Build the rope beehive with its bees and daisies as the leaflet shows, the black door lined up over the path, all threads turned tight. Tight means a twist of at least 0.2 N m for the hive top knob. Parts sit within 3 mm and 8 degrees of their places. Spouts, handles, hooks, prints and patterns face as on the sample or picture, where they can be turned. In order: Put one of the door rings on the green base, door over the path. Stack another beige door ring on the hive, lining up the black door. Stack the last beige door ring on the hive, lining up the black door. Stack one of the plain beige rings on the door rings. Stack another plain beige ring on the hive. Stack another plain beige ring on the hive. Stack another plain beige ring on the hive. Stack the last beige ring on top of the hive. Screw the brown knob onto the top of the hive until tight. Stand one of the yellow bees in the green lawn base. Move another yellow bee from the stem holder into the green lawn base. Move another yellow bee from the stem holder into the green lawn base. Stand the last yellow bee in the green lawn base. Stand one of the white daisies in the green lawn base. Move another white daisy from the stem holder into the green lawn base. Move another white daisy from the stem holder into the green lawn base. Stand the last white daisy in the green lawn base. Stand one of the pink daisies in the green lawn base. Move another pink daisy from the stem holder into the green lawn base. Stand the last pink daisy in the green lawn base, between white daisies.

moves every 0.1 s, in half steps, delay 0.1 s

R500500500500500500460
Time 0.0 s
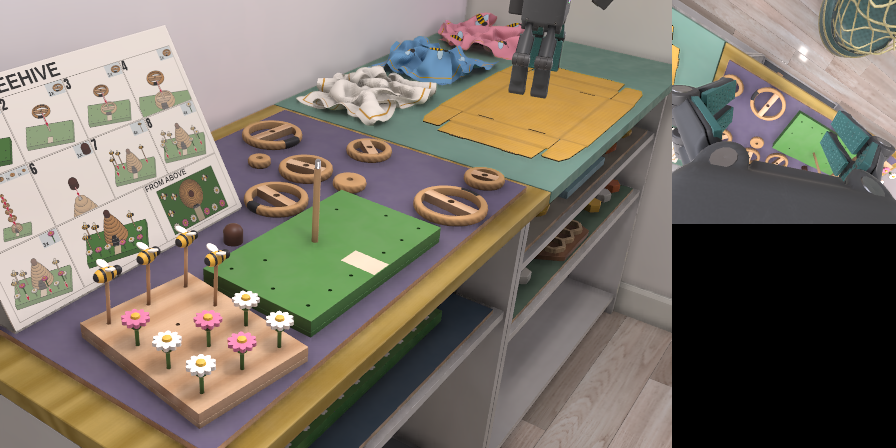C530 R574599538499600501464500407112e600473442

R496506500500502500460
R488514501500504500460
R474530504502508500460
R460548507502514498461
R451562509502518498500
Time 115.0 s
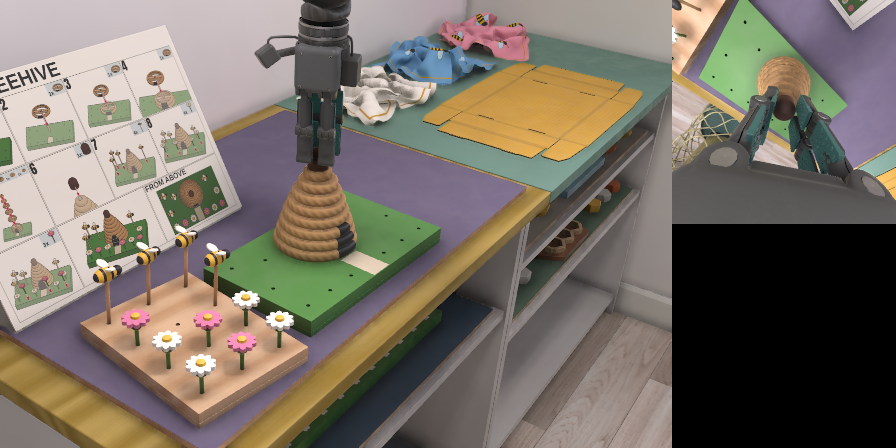C530 R498617513499600500523500597026e575485457

R502508498500500498509
R502506498
R502500500500500500500
R502496500500492500500
R500492500500476500500e514490523
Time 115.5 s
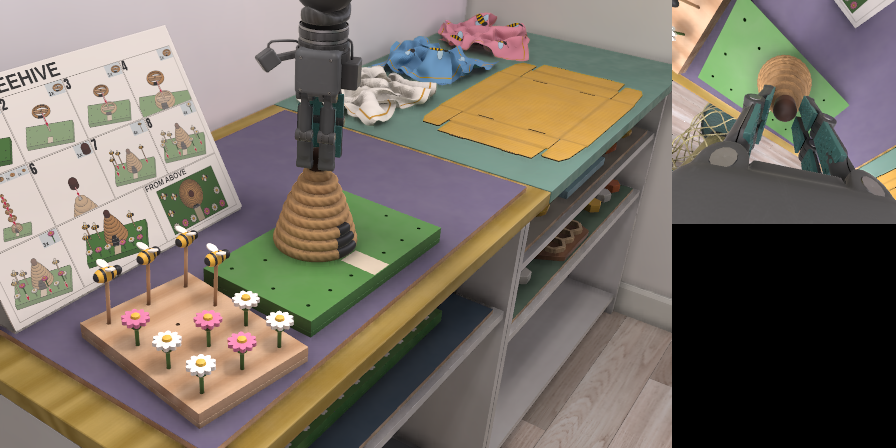C530 R498617513500600500518500598035e575486458

R498492500500456500500e521488539
R500496500500438500500e526488552
R500498498500418500500
R500498500498402500500
R500498500498402500500
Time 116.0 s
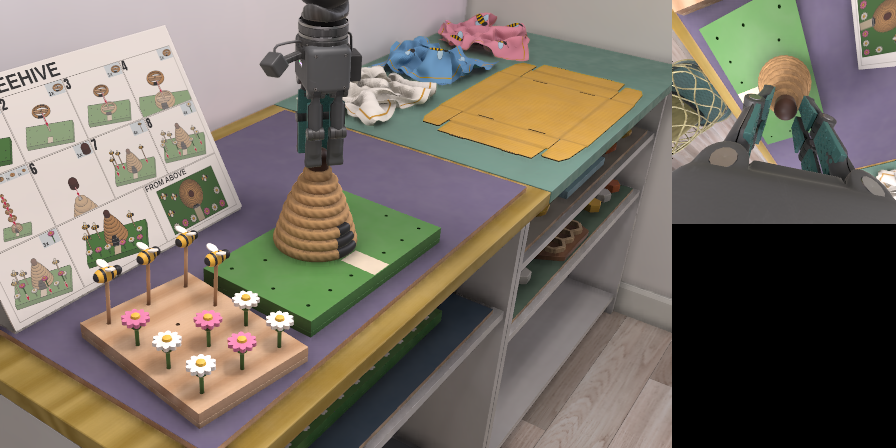C530 R498617513500600500457500590035e582483473

R500500500500410502500e532498580
R500500498500428502500
R500498500500448500500
R500500500500466500500
hold
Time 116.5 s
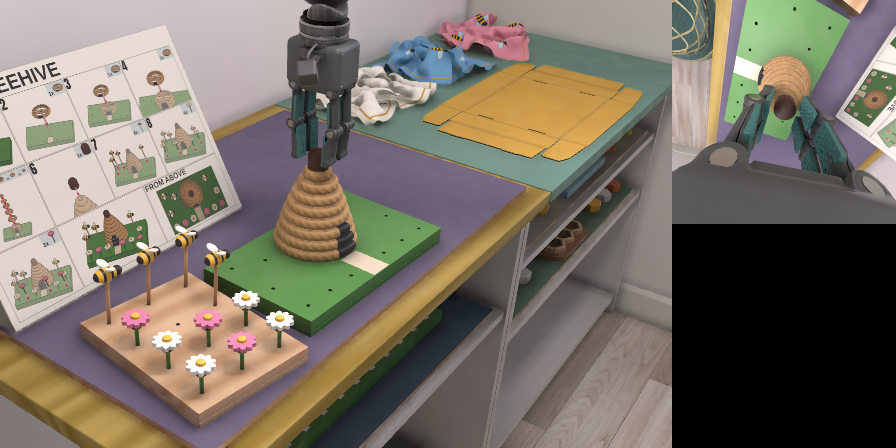C530 R498617513500600500413499549035e588483487

hold
hold
R500500498500500498479
hold
hold
hold
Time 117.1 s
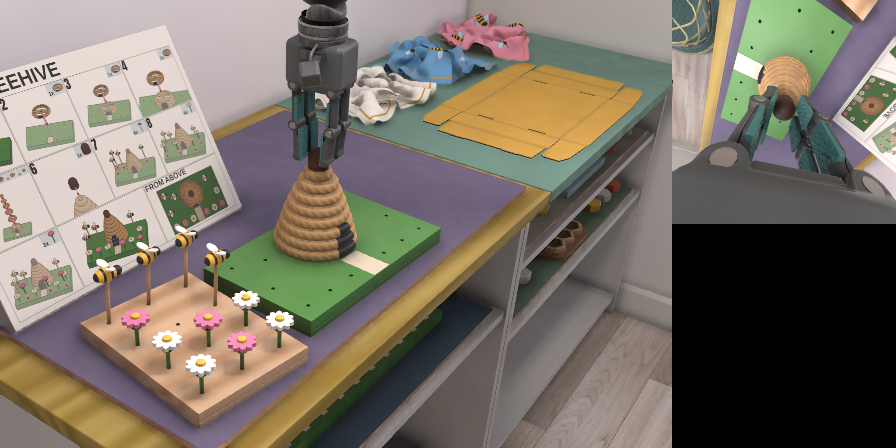C530 R498617513500600500412500548027e588483488

R502502498500508500500
R502504498500520500500
R502506498500528500500
R502508498500532500500
R502508498500532500500e491500481
